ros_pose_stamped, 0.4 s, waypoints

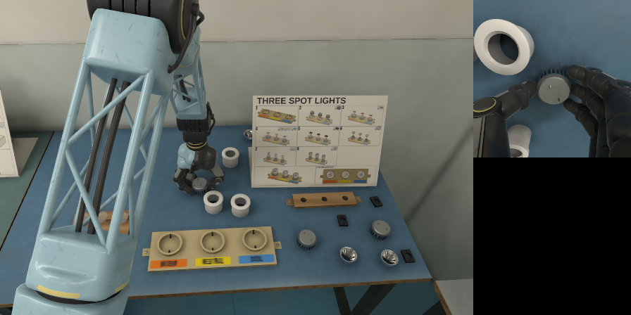R 675 -151 33, 0 0 -100, 27 96 0, 49, tips 0 -34 175, 30 31 177, 0 38 178, -30 31 177. Base. Camera -16 -194 873, 69 -7 -72, -8 -100 2
pose: {position: {x: 0.6746, y: -0.1505, z: 0.0328}, orientation: {x: 0.136, y: 0.991, z: -0.001, w: 0.002}}
gripper: {position: 0.0489}
thumb: {thumb_x: 0.0000, thumb_y: -0.0343, thumb_z: 0.1746}
index: {index_x: 0.0303, index_y: 0.0308, index_z: 0.1772}
middle: {middle_x: 0.0000, middle_y: 0.0380, middle_z: 0.1783}
ring: {ring_x: -0.0303, ring_y: 0.0308, ring_z: 0.1772}
base: {forward: 0.0000, left: 0.0000, turn_left: 0.000}

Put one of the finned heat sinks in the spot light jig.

pose: {position: {x: 0.6746, y: -0.1505, z: 0.0428}, orientation: {x: 0.140, y: 0.990, z: -0.002, w: 0.003}}
gripper: {position: 0.0339}
thumb: {thumb_x: 0.0000, thumb_y: -0.0253, thumb_z: 0.1736}
index: {index_x: 0.0303, index_y: 0.0268, index_z: 0.1772}
middle: {middle_x: 0.0000, middle_y: 0.0246, middle_z: 0.1765}
ring: {ring_x: -0.0303, ring_y: 0.0268, ring_z: 0.1771}
base: {forward: 0.0003, left: 0.0000, turn_left: -0.001}
